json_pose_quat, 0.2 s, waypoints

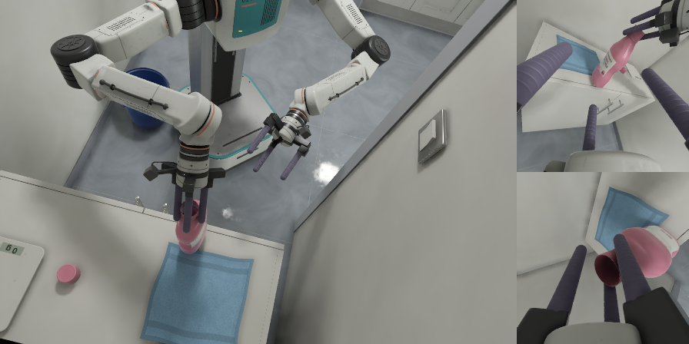R 678 -546 261, 59 -42 -69, -78 -51 -36, 49. L 621 -289 200, 42 -90 -14, -57 -38 73, 116. Camera 897 -626 1046, -28 33 -90, 53 84 14
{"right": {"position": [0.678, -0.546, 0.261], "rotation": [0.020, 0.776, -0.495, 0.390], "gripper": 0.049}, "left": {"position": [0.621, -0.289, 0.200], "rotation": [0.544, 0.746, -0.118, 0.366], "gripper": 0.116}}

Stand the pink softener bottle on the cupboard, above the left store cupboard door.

{"right": {"position": [0.694, -0.518, 0.265], "rotation": [0.031, 0.757, -0.522, 0.391], "gripper": 0.040}, "left": {"position": [0.628, -0.332, 0.173], "rotation": [0.564, 0.756, -0.053, 0.328]}}
